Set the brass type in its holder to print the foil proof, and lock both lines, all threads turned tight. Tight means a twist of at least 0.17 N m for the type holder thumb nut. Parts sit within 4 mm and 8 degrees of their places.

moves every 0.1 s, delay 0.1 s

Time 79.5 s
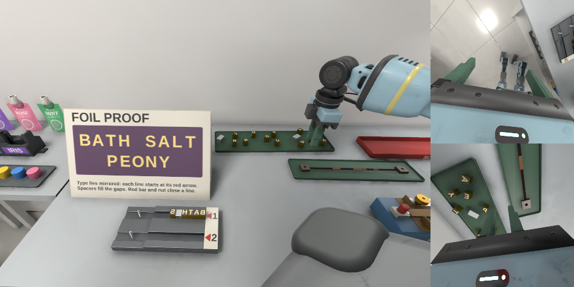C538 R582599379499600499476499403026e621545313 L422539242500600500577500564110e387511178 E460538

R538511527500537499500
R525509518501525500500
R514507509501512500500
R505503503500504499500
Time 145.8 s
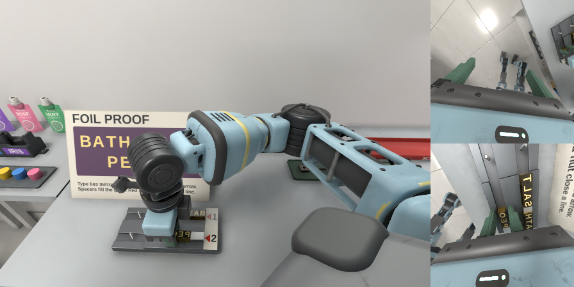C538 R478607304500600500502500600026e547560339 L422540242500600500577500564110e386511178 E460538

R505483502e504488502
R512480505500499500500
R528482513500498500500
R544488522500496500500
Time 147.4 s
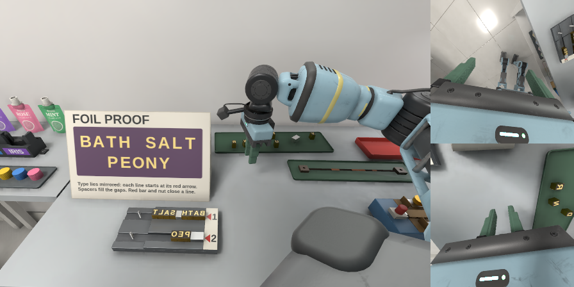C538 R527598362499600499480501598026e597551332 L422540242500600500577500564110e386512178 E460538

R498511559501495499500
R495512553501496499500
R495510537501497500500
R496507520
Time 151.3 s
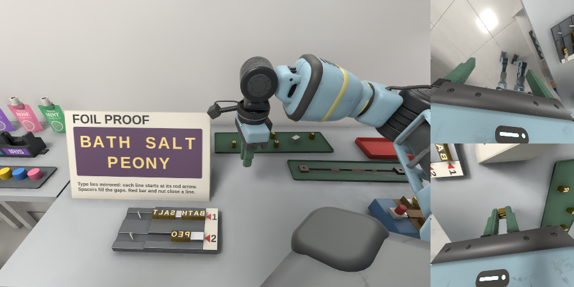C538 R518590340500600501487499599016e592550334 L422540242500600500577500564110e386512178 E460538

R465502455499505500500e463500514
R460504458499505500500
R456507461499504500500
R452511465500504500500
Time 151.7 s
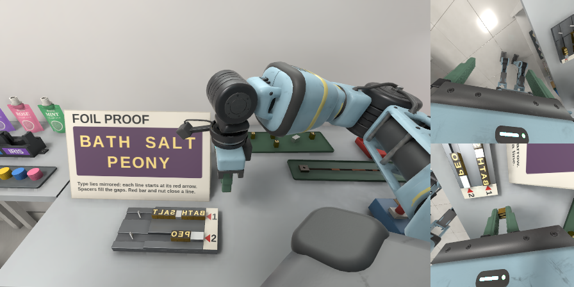C538 R504591323500600500493500600016e579550339 L422540242500600500577500564110e386511178 E460538

R449515468500505500500
R448516472500504500500
R452516477500503500500e447507495
R467513486500503501500
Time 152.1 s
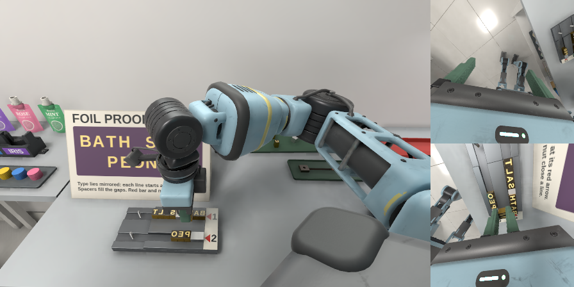C538 R483597308500600500499500600016e552554341 L422540242500600500577500564110e386511178 E460538

R482508493
R494504498
R499501500500500500500
hold
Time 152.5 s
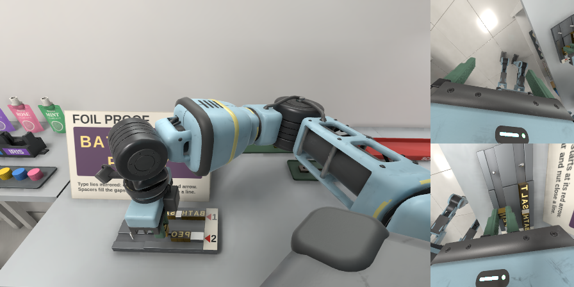C538 R473601304500600500502500600016e542556339 L422541242500600500577500564110e386512178 E460538

hold
R501498500
R502499500
R502504500
R502509500
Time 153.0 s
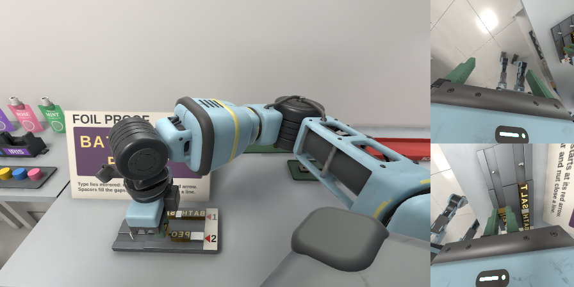C538 R473601304500600500502500600016e542556339 L422541242500600500577500564110e386512178 E460538

R501510500
R500509500
R500508501
R501506501
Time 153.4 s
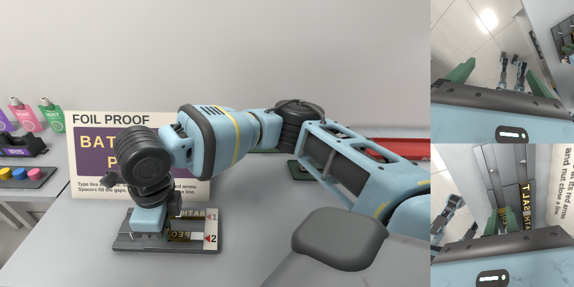C538 R474605304500600500502500600016e543558339 L422540242500600500577500564110e386512178 E460538

R502505501
R502506500
hold
hold
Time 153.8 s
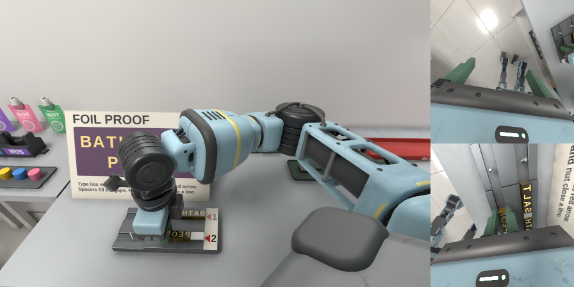C538 R474607304499600500502500600016e544560339 L422541242500600500577500564110e386512178 E460538

hold
R501501500500500499510
hold
R501500500500500500500
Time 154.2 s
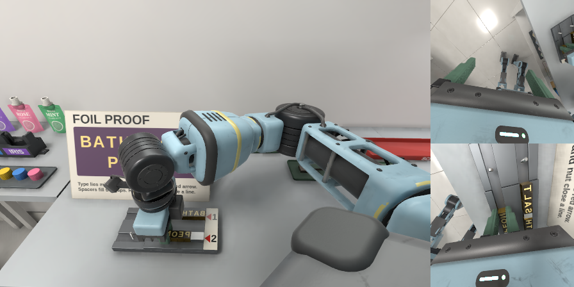C538 R474608304500600500502500600026e544560339 L422541242500600500577500564110e386512178 E460538

hold
hold
hold
R500495500
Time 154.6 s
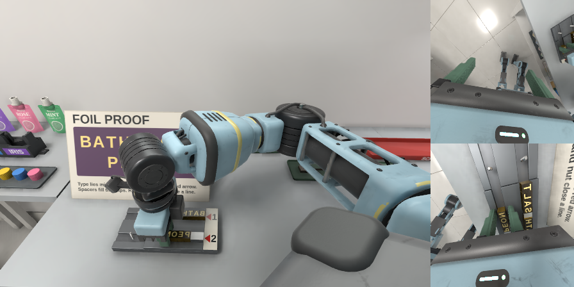C538 R475608304500600500502500600026e544560339 L422541242500600500577500564110e386512178 E460538

R500490500
R504483502
R511480506
R525482516500499500500
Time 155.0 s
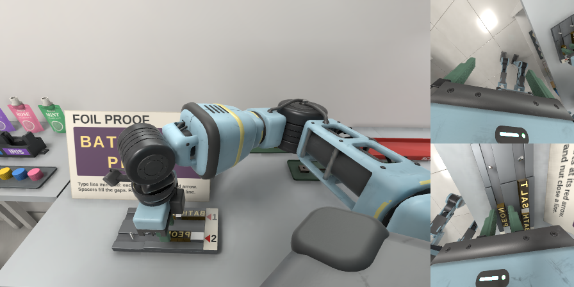C538 R476602305500600500502500600026e544558339 L422541242500600500577500564110e386512178 E460538

R538487525e545489505
R548493531
R552498533500499500500
R552500535
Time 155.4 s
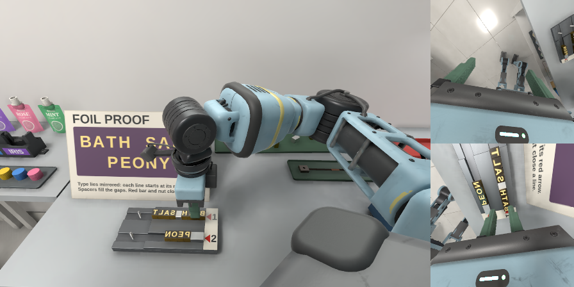C538 R496598318499600500500500600026e570554340 L422540242500600500577500564110e386512178 E460538

R552500536500499500500
R552501537500499500500
R551500538500498500500
R550500538
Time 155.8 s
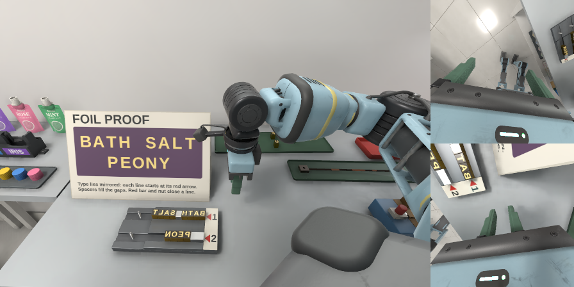C538 R519598334499600500498500600026e596552332 L422540242500600500577500564110e386512178 E460538

R549500539
R548500540501499500500
R548500541
R548500542501499500500
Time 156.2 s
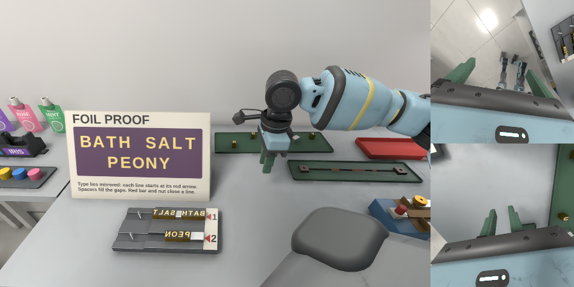C538 R537598349499600500497500600026e609549324 L422540242500600500577500564110e386512178 E460538

R547500542
R546500542500498500500
R546501543
R545501544501499499500
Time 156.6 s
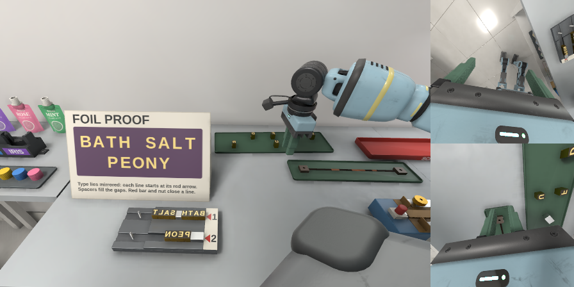C538 R560598370499600499495501600026e617547318 L422540242500600500577500564110e386512178 E460538

R544502545501499499500
R543505546501499500500
R542509546501499500500
R538511543501498499500e482504516
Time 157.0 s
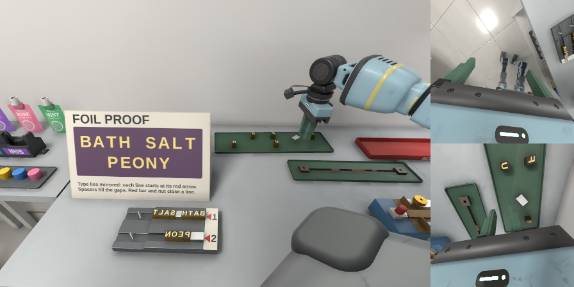C538 R577600388499600499494501600026e615547319 L422540242500600500577500564110e386512178 E460538

R533512538e479503516
R521509527
R510507514
R502502506
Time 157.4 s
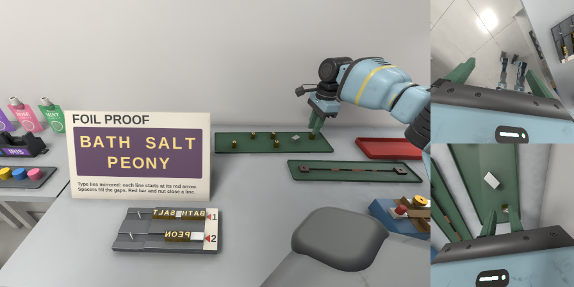C538 R589604401499600499493501600026e607549326 L422540242500600500577500564110e386512178 E460538

hold
R499500501
hold
R500501500e501505499
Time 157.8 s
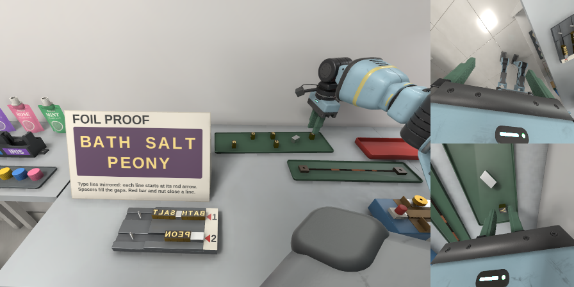C538 R590604402500600500492500600026e606550327 L422540242500600500577500564110e386512178 E460538

R500506500500501500500
R501511500500503500500
R500513500
R500513500
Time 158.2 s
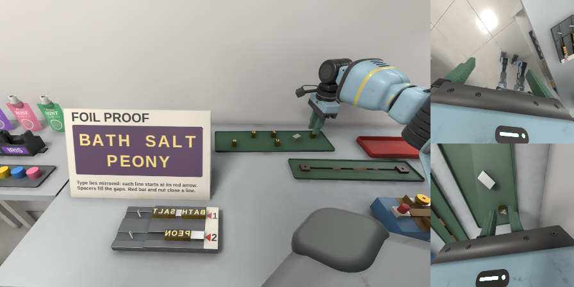C538 R590606402500600500495500600026e606550326 L422539242500600500577500564110e387511178 E460538

R500509500
R500505500
R500503500
hold
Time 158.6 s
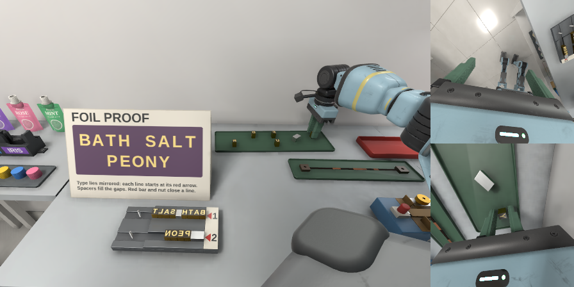C538 R590610402500600500495500600026e606551326 L422539242500600500577500564110e387511178 E460538

hold
R500499500500500500474
hold
hold
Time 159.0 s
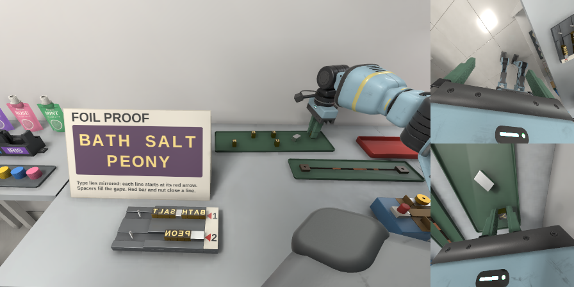C538 R590610402500600500495500600017e606551326 L422539242500600500577500564110e387511178 E460538

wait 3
R500497500
R500492500
R499486499
R498481498
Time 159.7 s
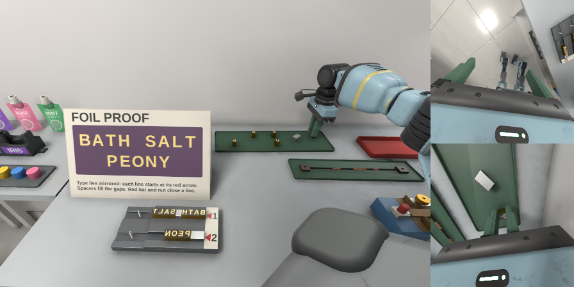C538 R590607402500600500495500600016e606550326 L422539242500600500577500564110e387511178 E460538

R492479493
R483480485
R470484474
R460489464499501501500
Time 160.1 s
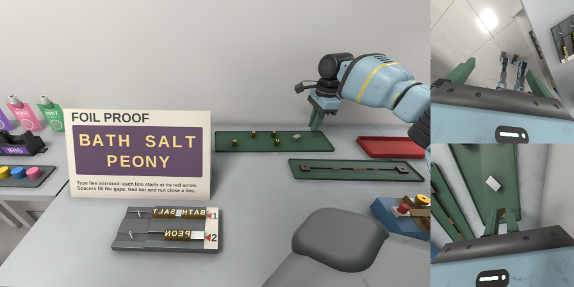C538 R585599397500600500495500600016e611548323 L422539242500600500577500564110e387511178 E460538

R455495459
R454499457
R454500457499501500500
R454500457
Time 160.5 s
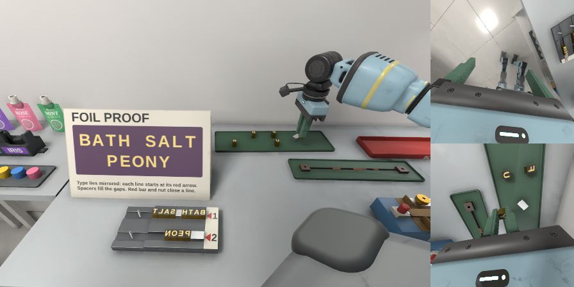C538 R566596379500600500496500600016e615547319 L422539242500600500577500564110e387511178 E460538

R453500457
R453501456499501501500
R453501457
R453500457499501500500e483503515
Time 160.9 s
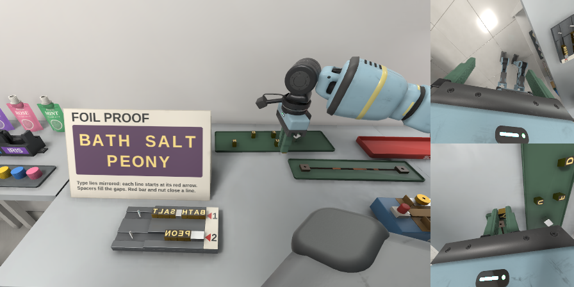C538 R549596363500600501498499600016e614548320 L422539242500600500577500564110e387511178 E460538

R452500457e476503518
R452500458e471504520
R453501459499501500500e466506521
R452500459e459507522
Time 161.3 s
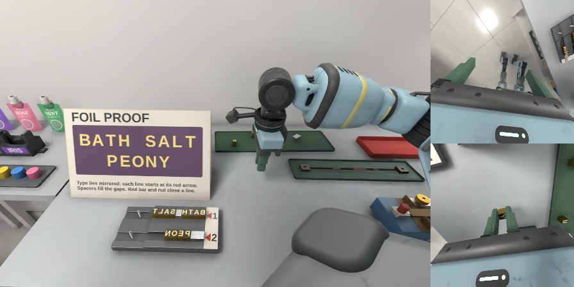C538 R528596344500600501499499600016e604549328 L422539242500600500577500564110e387511178 E460538

R451500459e453506522
R451500460499501500500
R451500461
R450500463
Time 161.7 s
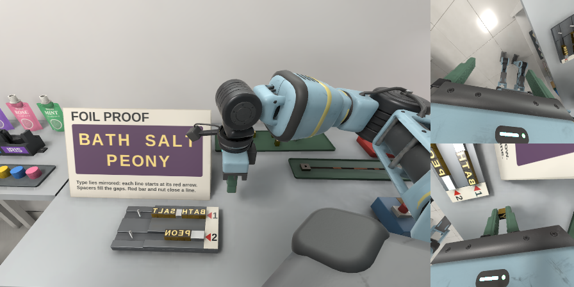C538 R508596326500600500500500600016e584551337 L422538241500600500577500564110e387511178 E460538

R449502465500501500500
R448504466
R450506470e441501497
R455506477500501500500e448500493
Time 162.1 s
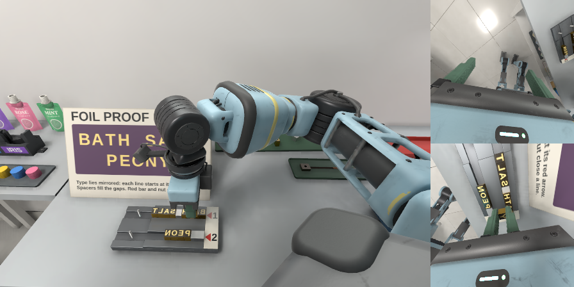C538 R485597311500600500501500600016e556555341 L422538241500600500577500564110e387511178 E460538

R468505487
R482504495
R492501500
hold
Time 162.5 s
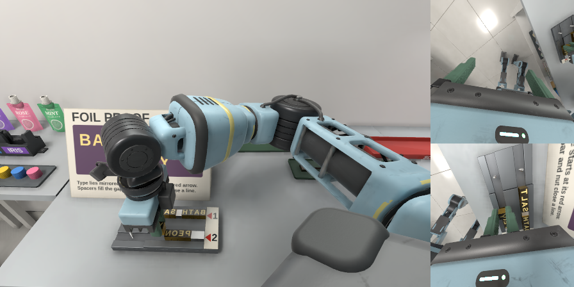C538 R470599304500600500502500600016e539556338 L422539242500600500577500564110e387511178 E460538

hold
R496501500
R492502501
R494506501
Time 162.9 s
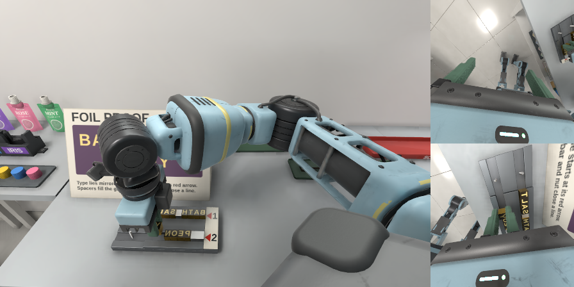C538 R469600304500600500502500600016e538556338 L422539242500600500577500564110e387511178 E460538

R498510500
R500511500
R501509500
R501507501
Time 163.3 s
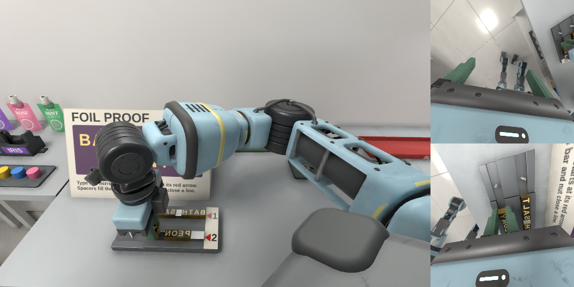C538 R468604304500600500502500600016e537558337 L422539242500600500577500564110e387511178 E460538

R501506501
R501506501
R502506501
hold
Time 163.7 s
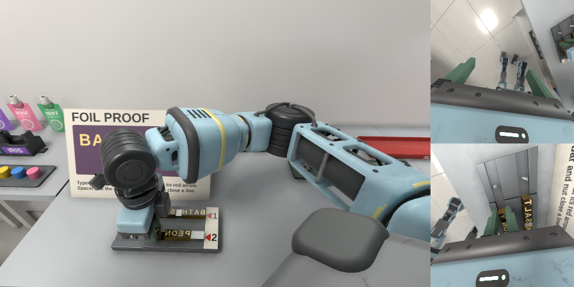C538 R468606304500600499502501600016e538559338 L422539242500600500577500564110e387511178 E460538

hold
R500501501500500500510
hold
hold
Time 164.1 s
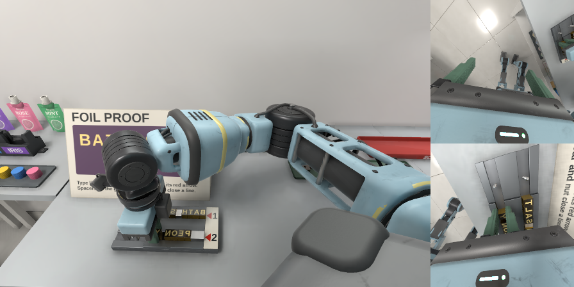C538 R468607304500600499502501600024e538560338 L422539242500600500577500564110e387511178 E460538

hold
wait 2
R500495500
R501490500
R505483501
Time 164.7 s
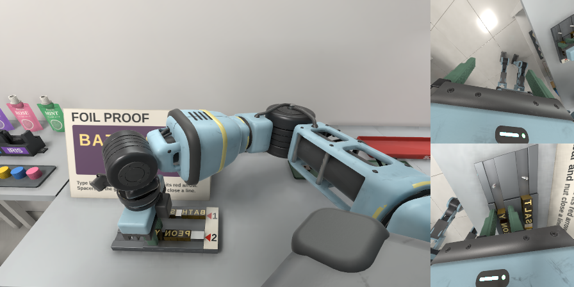C538 R469606304500600500502500600026e538559338 L422539242500600500577500564110e387511178 E460538

R511480504500498500500
R526482511500496500500
R540487519500495500500e544491508
R550494524500493500500e556493506
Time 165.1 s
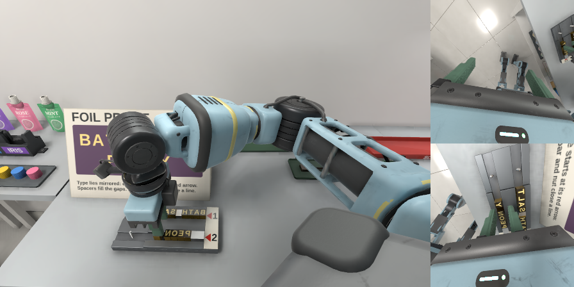C538 R474599307500600500499500600026e544556339 L422539242500600500577499564110e387511178 E460538

R553498526500492500500e563494502
R553500528500492500500
R552500530500492500500
R551501531500492500500
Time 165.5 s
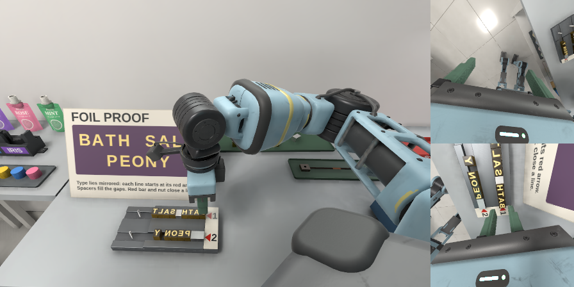C538 R497597318499600500488500599026e571553340 L422539242500600500577500564110e387511178 E460538

R549500533500493500500
R548500534500493500500
R547500536500492500500
R545500537501492500500
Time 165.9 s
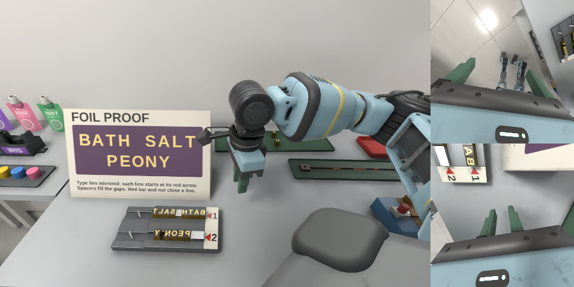C538 R521597334499600500475500597026e601551330 L422539242500600500577500564110e387511178 E460538

R544500539501492499500
R543500540501492499500
R542500541501492500500
R541500543501492500500
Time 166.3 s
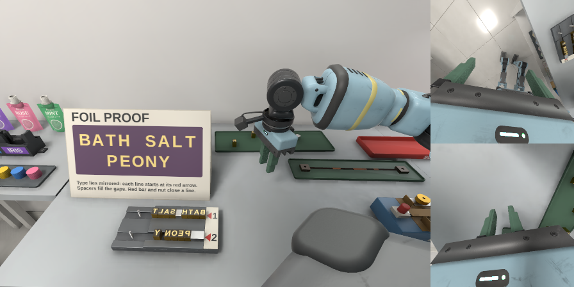C538 R538597349500600500465500594026e611548323 L422539242500600500577500564110e387511178 E460538

R540500544500492500500
R538501545500492500500
R537502547501492500500
R535505549501492500500
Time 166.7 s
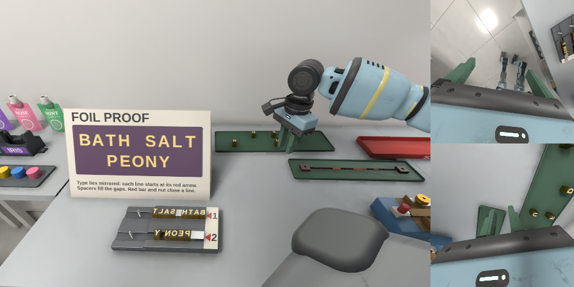C538 R557597371499600499453501588026e615547320 L422539242500600500577500564110e387511178 E460538

R534507549501492499500
R530509547501492499500e485502513
R525510542501493500500
R516507529502496500500
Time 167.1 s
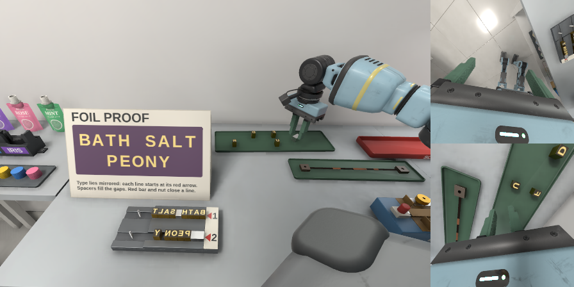C538 R570600389500600499444501583026e610549323 L422539242500600500577500564110e387511178 E460538

R508506515501498499500
R502503506
R499501502
hold
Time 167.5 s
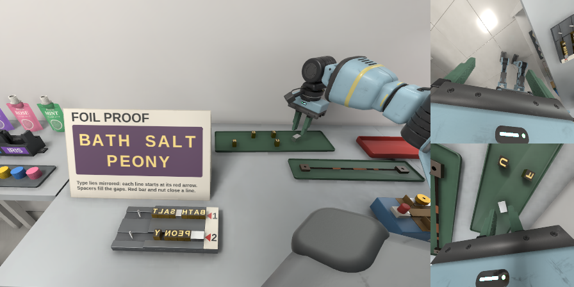C538 R575603398500600499441500581026e606549327 L422539242500600500577500564110e387511178 E460538

hold
hold
hold
R500506500
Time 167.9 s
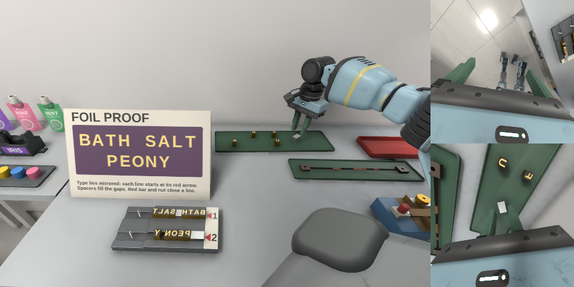C538 R575603398500600500441500581026e605549327 L422539242500600500577500564110e387511178 E460538

R501512500
R501514501
R500513501
R499509500
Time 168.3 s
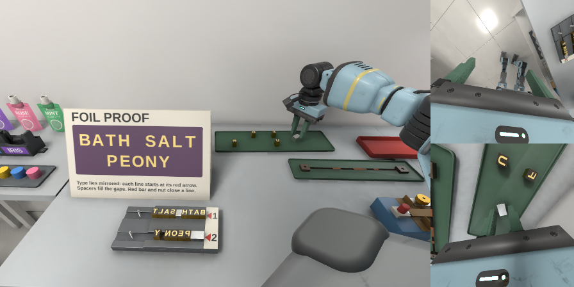C538 R575608398500600499441500581026e605551327 L422539242500600500577500564110e387511178 E460538

R500505500
hold
hold
R500500500500500500474
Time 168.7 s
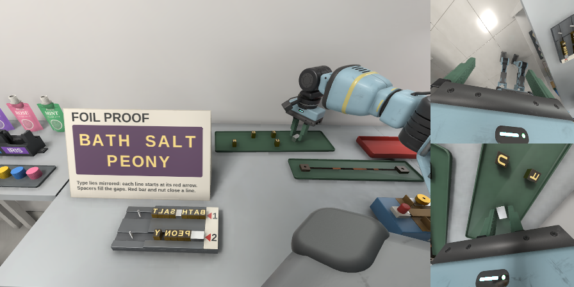C538 R575610398500600500441500581026e605551327 L422539242500600500577500564110e387511178 E460538

hold
hold
hold
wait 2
R500496500
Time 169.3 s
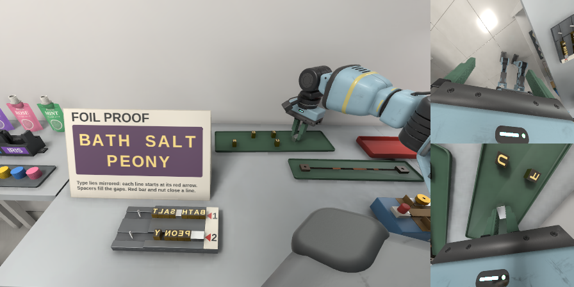C538 R575610398500600500441500581016e605551327 L422539242500600500577500564110e387511178 E460538

R500492500
R500486499
R499481498
R494478491500501500500
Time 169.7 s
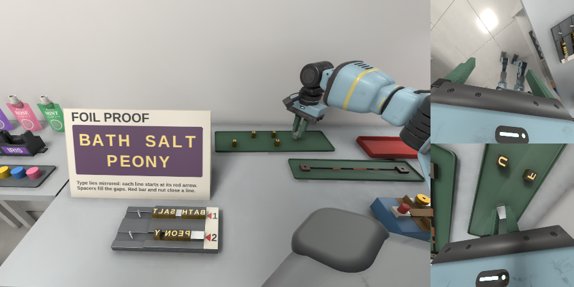C538 R575605398500600500441500581016e605550327 L422539242500600500577500564110e387511178 E460538

R487480481500503500500
R479484468500505500500
R471489457499506500500
R466495452499507501500
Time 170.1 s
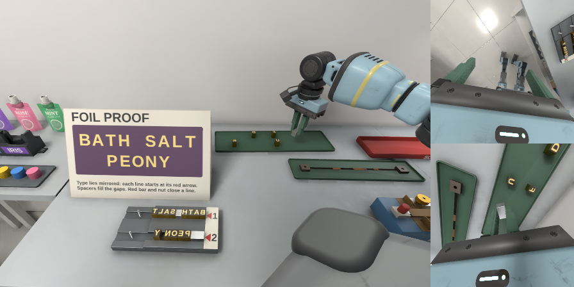C538 R566597385500600501446500584016e612548322 L422539242500600500577500564110e387511178 E460538

R463499452499508501500
R462500453499508500500
R461500454498507500500
R459501455498507501500
